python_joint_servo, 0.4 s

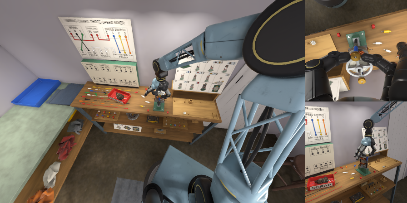R joints -28 26 27 109 -15 49 -36, 463 459 186, 0 0 -100, -15 99 0, 25, tips 0 -25 158, 30 106 170, 0 23 160, -30 106 171. Torso joints 530. Camera 14 242 806, 50 31 -81, 53 -85 0
arm.servo_j([-0.483, 0.445, 0.472, 1.904, -0.270, 0.856, -0.626])
arm.gripper.move(0.025)
arm.move_thumb(0.000, -0.025, 0.158)
arm.move_index(0.030, 0.106, 0.170)
arm.move_middle(0.000, 0.023, 0.160)
arm.move_ring(-0.030, 0.106, 0.171)
torso.move(0.530)

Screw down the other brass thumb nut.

arm.servo_j([-0.344, 0.482, 0.653, 1.907, -0.382, 0.877, -1.289])
arm.gripper.move(0.029)
arm.move_thumb(0.000, -0.028, 0.158)
arm.move_index(0.030, 0.120, 0.160)
arm.move_middle(0.000, 0.025, 0.160)
arm.move_ring(-0.030, 0.121, 0.161)
